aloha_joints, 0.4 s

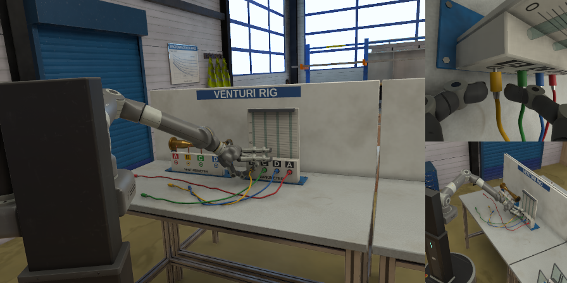R joints -9 76 -65 100 95 17 6, 549 -534 52, 15 -75 -64, -44 -63 64, 19, tips 0 -22 158, 30 125 157, 0 20 160, -30 125 157. Torso joints 787. Base. Camera -824 -316 479, 98 -4 -20, -5 -100 -6
[-0.159, 1.327, -1.134, 1.747, 1.663, 0.296, 0.098, 0.13, 0.000, -0.022, 0.158, 0.030, 0.125, 0.157, 0.000, 0.020, 0.160, -0.030, 0.125, 0.157, 0.787, 0.000, 0.000, 0.000]

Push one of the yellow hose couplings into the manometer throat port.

[-0.173, 1.343, -1.145, 1.762, 1.772, 0.298, 0.015, 0.04, 0.000, -0.017, 0.158, 0.030, 0.124, 0.157, 0.000, 0.014, 0.161, -0.030, 0.125, 0.157, 0.786, 0.000, 0.000, 0.000]
